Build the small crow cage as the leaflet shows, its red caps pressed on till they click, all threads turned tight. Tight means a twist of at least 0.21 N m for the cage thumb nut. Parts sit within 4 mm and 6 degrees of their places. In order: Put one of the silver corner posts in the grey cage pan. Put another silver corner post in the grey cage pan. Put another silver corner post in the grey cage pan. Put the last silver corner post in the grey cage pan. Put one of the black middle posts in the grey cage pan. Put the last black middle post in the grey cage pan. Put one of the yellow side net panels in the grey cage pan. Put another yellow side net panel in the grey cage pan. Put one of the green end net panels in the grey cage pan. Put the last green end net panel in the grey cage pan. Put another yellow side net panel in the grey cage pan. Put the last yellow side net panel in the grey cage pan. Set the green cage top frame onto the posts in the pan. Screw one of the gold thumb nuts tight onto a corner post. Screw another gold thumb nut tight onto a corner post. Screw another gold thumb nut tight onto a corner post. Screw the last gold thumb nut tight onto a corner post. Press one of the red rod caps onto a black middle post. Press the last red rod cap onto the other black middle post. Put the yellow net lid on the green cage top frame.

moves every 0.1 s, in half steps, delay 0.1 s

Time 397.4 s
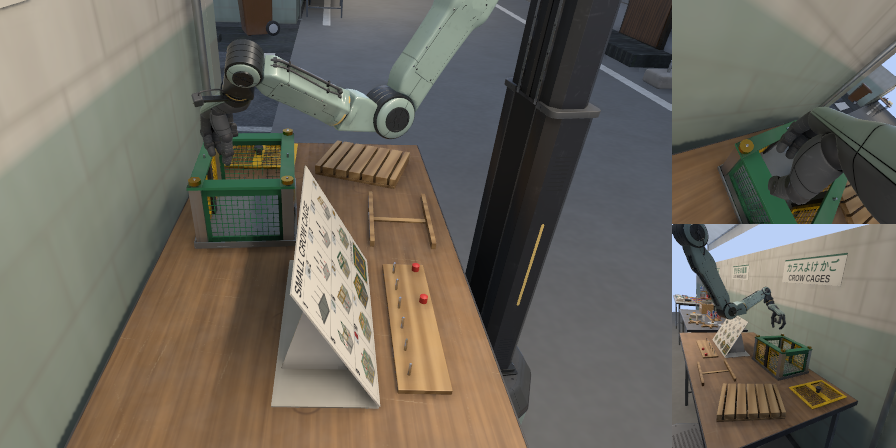C534 R439622504500600500444500583040t519526649i531585650m508586650r487549580e534597510

B498500500
B491500500
B481500500
B470500501
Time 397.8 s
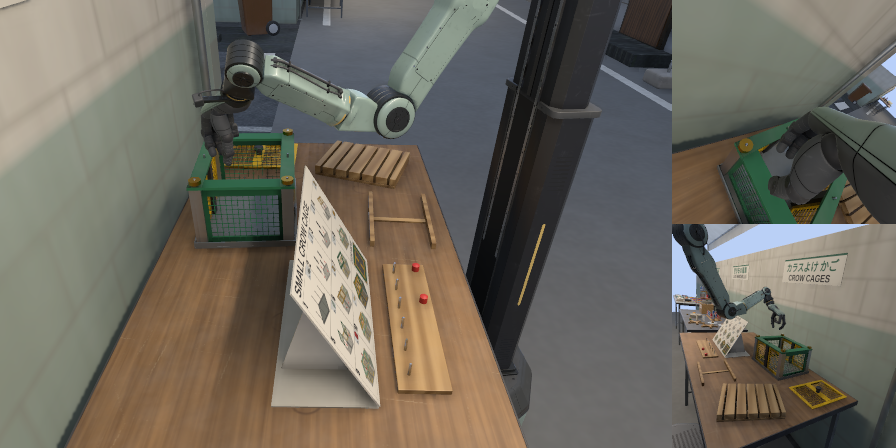C534 R440623505500600500444500583040t519526649i531585650m508586650r487548580e536597511

B461500502
B455500502
B449500502
B445500501
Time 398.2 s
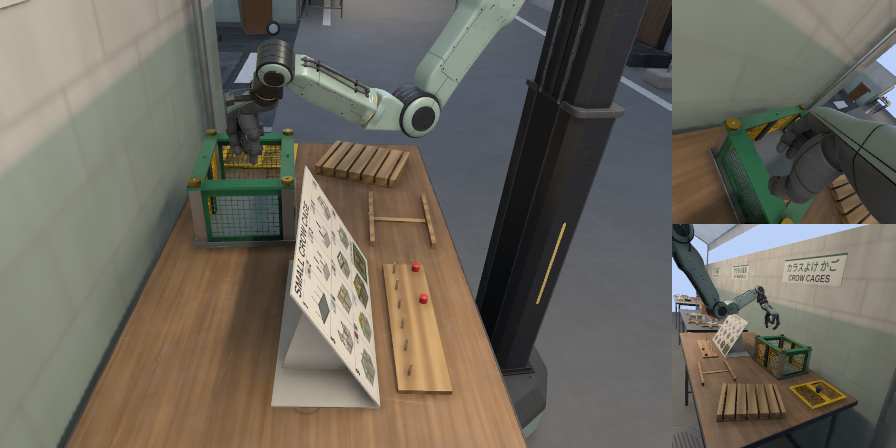C534 R457622507500600500444500583040t519526649i531585650m508586650r487548580e552597513

B442500501
B441500501
B442500501
B446500500
